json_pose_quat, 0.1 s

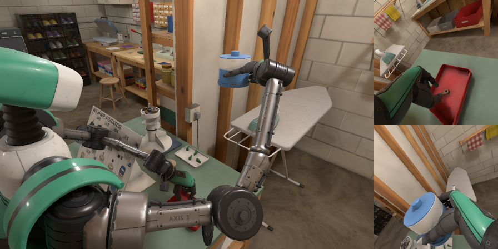R 625 -152 522, 8 93 -37, 100 -9 -1, 91, tips 15 -11 123, 20 96 126, 4 95 126, -13 93 122, -28 94 107. L 408 -115 60, 0 0 -100, -85 52 0, 8, tips 15 -30 124, 15 -64 125, 6 -44 74, -10 -40 66, -21 -39 59. Base. Camera -12 -541 738, 61 61 -50, 71 -71 0
{"right": {"position": [0.625, -0.152, 0.522], "rotation": [0.384, -0.612, -0.556, -0.412], "gripper": 0.091, "thumb": [0.015, -0.011, 0.123], "index": [0.020, 0.096, 0.126], "middle": [0.004, 0.095, 0.126], "ring": [-0.013, 0.093, 0.122], "little": [-0.028, 0.094, 0.107]}, "left": {"position": [0.408, -0.115, 0.060], "rotation": [0.002, -0.488, 0.873, 0.001], "gripper": 0.008, "thumb": [0.015, -0.030, 0.124], "index": [0.015, -0.064, 0.125], "middle": [0.006, -0.044, 0.074], "ring": [-0.010, -0.040, 0.066], "little": [-0.021, -0.039, 0.059]}, "base": [0.000, 0.000, 0.000]}

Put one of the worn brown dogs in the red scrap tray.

{"right": {"position": [0.624, -0.152, 0.523], "rotation": [0.384, -0.611, -0.556, -0.412], "gripper": 0.076, "thumb": [0.017, 0.024, 0.127], "index": [0.020, 0.076, 0.127], "middle": [0.005, 0.083, 0.126], "ring": [-0.013, 0.090, 0.123], "little": [-0.028, 0.095, 0.107]}, "left": {"position": [0.403, -0.112, 0.063], "rotation": [0.001, -0.472, 0.881, -0.003], "index": [0.015, -0.063, 0.125], "middle": [0.006, -0.043, 0.074], "little": [-0.021, -0.039, 0.060]}}
